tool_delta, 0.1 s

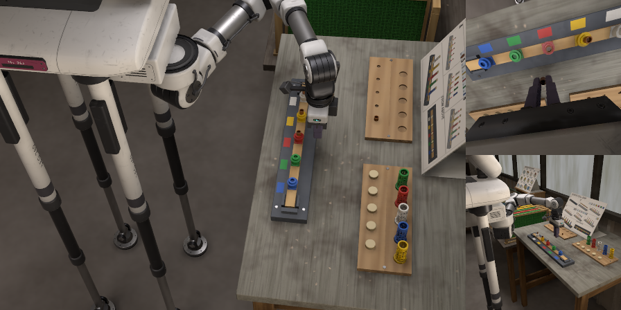R 121 1368 1156, 0 100 1, 16 -1 99, 11. Base. Camera 2352, -6 78 62, 100 7 0

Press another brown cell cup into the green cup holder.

R530462504501501500489 B500500500
